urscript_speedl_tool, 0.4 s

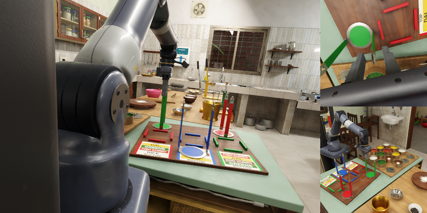R 31 123 857, 0 100 0, -11 0 -99, 35. Base. Camera 316, 2 22 98, 100 -9 0

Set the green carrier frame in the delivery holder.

speedl(in_tool([0.001, 0.000, 0.034, 0.00, 0.00, 0.00]), a=5)
rq_move(254)
set_base([0.000, 0.000, 0.000])
